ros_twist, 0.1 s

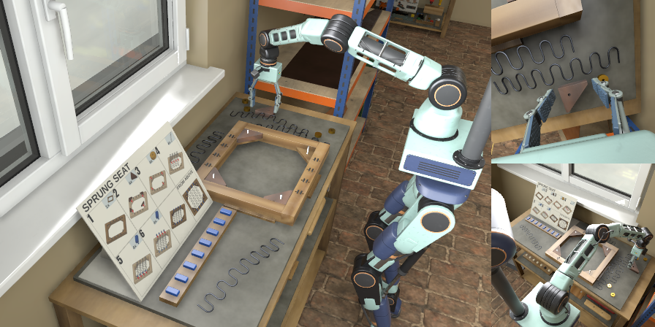R 654 -168 67, 0 0 -100, 100 0 0, 88. Base. Camera 125 1468 1070, 27 -75 -60, -93 -38 5

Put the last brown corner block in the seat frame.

twist: {linear: {x: 0.000, y: -0.001, z: -0.048}, angular: {x: 0.00, y: 0.00, z: 0.00}}
gripper: {position: 0.088}
cmd_vel: {linear: {x: 0.000, y: 0.000}, angular: {z: 0.00}}
